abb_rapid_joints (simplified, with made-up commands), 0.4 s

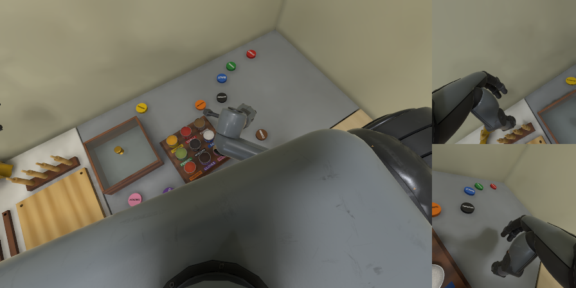R joints -13 30 -41 118 -24 -96 101, 376 -237 106, 0 -1 -100, 52 -85 1, 60, tips 17 9 123, 27 85 125, 6 85 124, -13 40 67. L joints 73 111 -82 113 -99 43 -141, 514 383 369, 1 -1 -100, -98 -19 -1, 53, tips 17 -12 124, 27 -81 125, 6 -81 125, -13 -41 66. Torso joints 880. Base. Head -23 69. Camera 102 -22 748, 33 -14 -93, -39 -92 0
T_ROB_R: MoveAbsJ [-13.5,29.7,-41.0,117.8,-23.9,-95.6,100.9], v10, fine, tool0;
T_ROB_R: g_MoveTo 59.5;
T_ROB_R: Set_thumb [16.7,8.6,123.1];
T_ROB_R: Set_index [27.0,84.8,125.0];
T_ROB_R: Set_middle [5.6,84.5,124.3];
T_ROB_R: Set_ring [-13.1,40.2,66.7];
T_ROB_L: MoveAbsJ [72.6,111.3,-82.3,112.9,-98.6,43.1,-140.9], v10, fine, tool0;
T_ROB_L: g_MoveTo 52.9;
T_ROB_L: Set_thumb [16.5,-12.0,123.6];
T_ROB_L: Set_index [26.7,-81.5,124.7];
T_ROB_L: Set_middle [5.6,-81.3,124.7];
T_ROB_L: Set_ring [-13.1,-40.5,66.3];
Set_torso [880.0];
Set_base [0.0,0.0,0.0];
Set_head [-22.9,68.8];

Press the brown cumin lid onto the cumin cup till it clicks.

T_ROB_R: MoveAbsJ [-22.9,34.2,-31.7,119.5,-21.1,-92.2,106.0], v300, fine, tool0;
T_ROB_R: Set_thumb [16.8,8.7,123.1];
T_ROB_R: Set_index [27.1,85.0,125.0];
T_ROB_R: Set_middle [5.6,84.3,124.3];
T_ROB_R: Set_ring [-13.1,40.3,66.6];
T_ROB_L: MoveAbsJ [72.6,111.2,-82.4,112.8,-98.7,43.1,-140.8], v10, fine, tool0;
T_ROB_L: g_MoveTo 52.7;
T_ROB_L: Set_thumb [16.5,-12.3,123.6];
T_ROB_L: Set_index [27.2,-81.1,124.7];
T_ROB_L: Set_middle [5.6,-80.5,124.6];
T_ROB_L: Set_ring [-13.3,-40.5,66.4];
